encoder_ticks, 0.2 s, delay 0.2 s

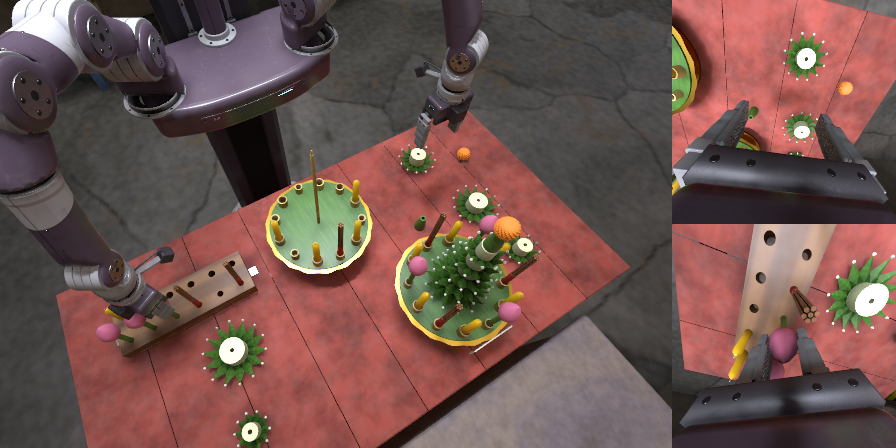R joints 30 48 17 97 0 18 30, 406 -387 914, 1 -1 -100, 87 50 1, 37. L joints 29 28 20 108 0 24 -29, 373 363 1005, 0 0 -100, 0 100 0, 94. Torso joints 817. Base. Camera 766 -149 1662, -40 23 -89, 50 86 0
2389,2593,2237,3152,2050,2250,2389,37,2381,2362,2279,3275,2047,2324,1716,94,817,0,0,2048

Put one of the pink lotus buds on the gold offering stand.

2385,2503,2216,3197,2050,2315,2388,0,2381,2362,2279,3275,2047,2324,1716,94,817,0,0,2048
